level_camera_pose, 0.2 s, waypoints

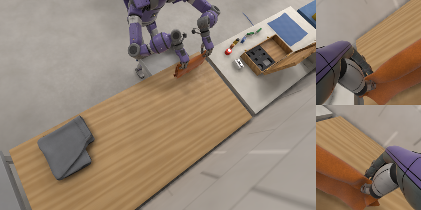R 289 897 608, 10 98 -15, 54 -17 -82, 8, tips 17 36 125, 21 59 126, 4 58 126, -13 52 122. L 461 898 721, 9 99 -14, -54 17 82, 9, tips 16 -33 124, 21 -57 126, 4 -56 126, -13 -52 122. Base. Camera 1868, 11 94 31, 99 -12 0
R572724402510598485554483418008t500500500i500500500m500500500r500500500 L615724430509599486446517582009t500500500i500500500m500500500r500500500 B500500500

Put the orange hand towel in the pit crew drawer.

R572724402510598485554483418000t501527488i499482493m500491496r501499499 L615725430509599486446517582000t503475490i499517493m500508496r501503499 B496499500
